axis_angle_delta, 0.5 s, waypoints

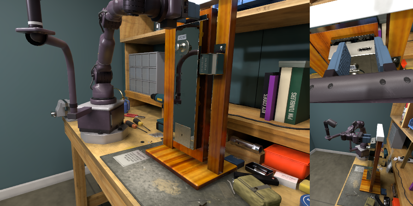R 414 -285 514, 70 71 0, 71 -70 0, 44. Camera 428 -892 368, -18 96 -20, 98 18 1

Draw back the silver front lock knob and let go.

position: -3.4 -0.8 -3.1; rotation: -0.71 0.70 -0.01 18.9
